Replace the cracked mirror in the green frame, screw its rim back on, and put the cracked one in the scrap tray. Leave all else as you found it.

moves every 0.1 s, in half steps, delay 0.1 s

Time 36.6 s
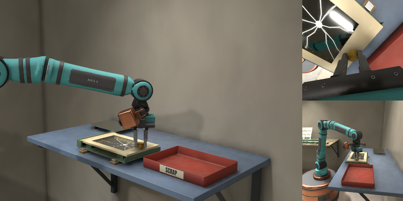C510 R495611608500600500591500541027

R495494501500356500500
R495494501500356500500
R493494500500356500500
R493494500500356500500
R493494500500356500500
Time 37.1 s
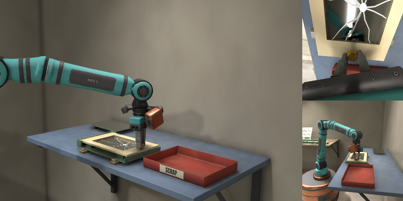C510 R495611608501600500520500598027

R494492499500356500500
R494492499500356500500
R494492499500356500500
R494492499500356500500
R494492499500358500500
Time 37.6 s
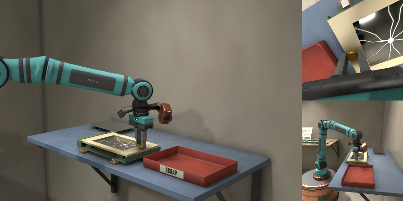C510 R495611609500600500425500566027

R494492499500358500500
R495492497500356500500
R495494497500356500500
R497496498499356502500
R497496498497364501500
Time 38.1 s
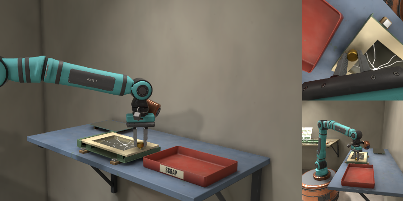C510 R494611609501600501405501469027

R497496498497402501500
hold
hold
hold
hold
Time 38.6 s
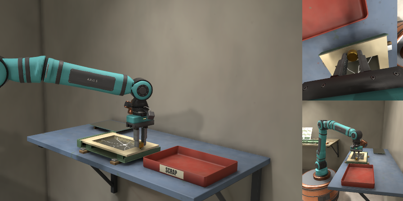C510 R494611608500600501427500432027

R497494498
R498490499
R499488497
R499490497
R503494495500500500500
R508496491
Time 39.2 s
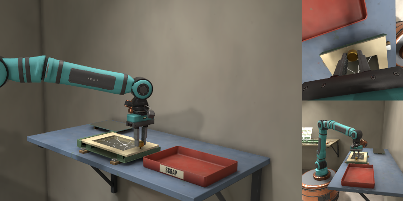C510 R495610608500600500427500432027

R514496485
R517498482
R517498482
R516498484
R511500490
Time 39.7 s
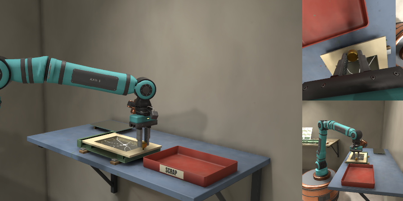C510 R498610605500600500427500432027

R503504495
R498508499
R496510502
R496508502
hold
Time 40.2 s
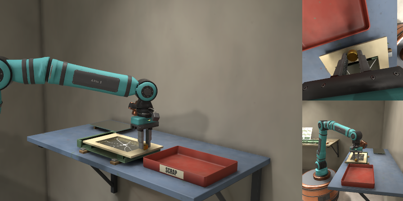C510 R499612604500600500427500432027

hold
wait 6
R497498501500500500515
hold
hold
hold
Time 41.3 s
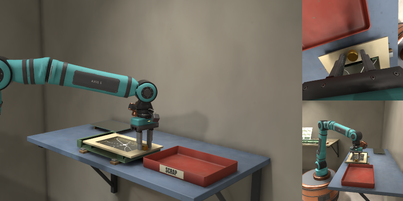C510 R499612604500600500427500432042

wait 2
R497478501500500496500
R492460502502500492500
R465452505502498492500
R430460508501496494500
R396480511498494499500
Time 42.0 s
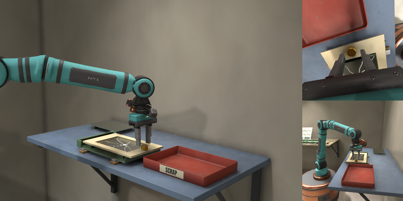C510 R493606605504600501428503431042

R376498513499492502500
R369512514499492506500
R374518514499492506500
R396526511500492504500
R425534509
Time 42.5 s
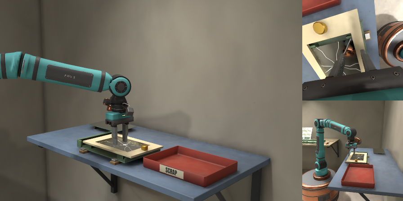C510 R470609608501600500431501427042

R458538505499496502500
R480534502
R493522500
hold
hold
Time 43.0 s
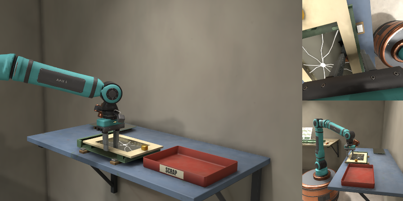C510 R465615608500600499433500426042

hold
R498498499500500500460
R498498499500500500460
R497498501500500500469
hold
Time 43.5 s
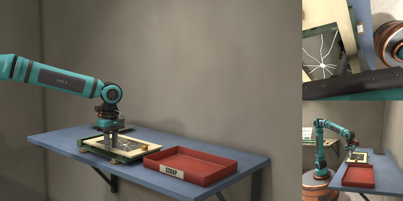C510 R464615608500600500433500426027

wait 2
R498490499
R498480499
R500464500502502497500
R505450507504502493500
R525448529
R548456553
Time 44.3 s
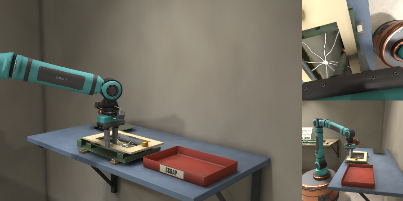C510 R466609609502600500432501427027

R571474576500500500500
R582488590500498500500
R586496594499498502500
R588500595
R590500596500498500500
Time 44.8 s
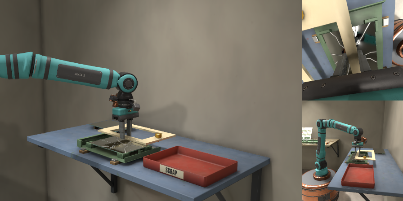C510 R484606629500600499433499426027

R588500595
R589500598
R586502594
R582512590502500497500
R574526580
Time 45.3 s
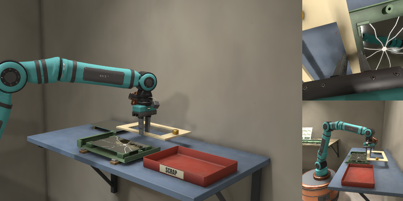C510 R501608647499600499433499426027

R551548555
R529562533502500497500
R509560512
R501546503
R497532501
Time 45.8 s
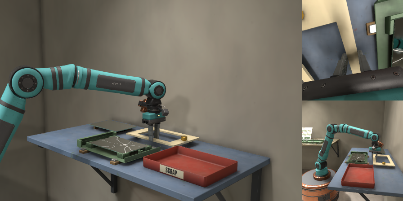C510 R509619654500600499433499426027

R497522501
R497516501
R497510501
hold
hold
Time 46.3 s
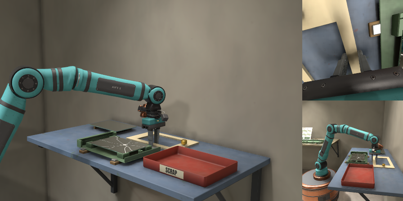C510 R509624655501600499433500426027

hold
hold
R500498500500500500523
hold
hold
R497498501
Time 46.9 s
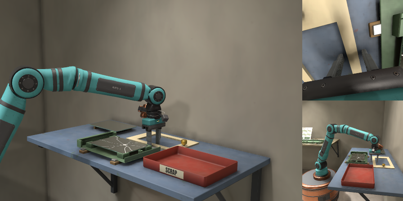C510 R509624654501600499433500426050

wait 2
R498490499500502493500
R500482500501504487500
R503468499501506475500
R504456500501508466500
R505446499503510460500
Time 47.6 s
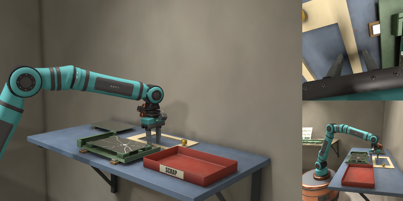C510 R509621654509600499431506427050

R502444497504510454500
R496444491507510453500
R487450486508508451500
R477456475510508450500
R467464469512506451500
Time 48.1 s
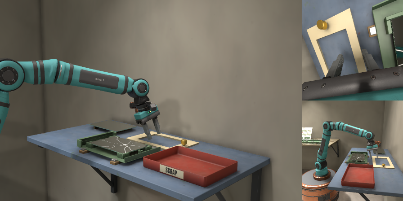C510 R509611653540591501432531433050

R456472460515504451500
R446480454518502453500
R439484450522498455500
R435486448523494458500
R433486449526492460500
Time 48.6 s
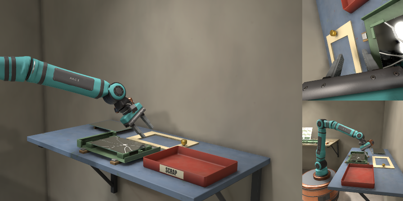C510 R500606644569572510447560440050

R430486450529490462500
R427486450532486465500
R426484448533484468500
R425486447535480472500
R423484446537478476500
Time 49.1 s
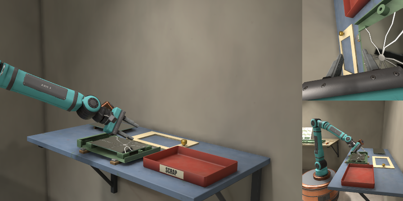C510 R485604633583547530470583452050

R417486447537474480500
R414486445537472484500
R412488444538470490500
R411490443538468494500
R412496444535468500500
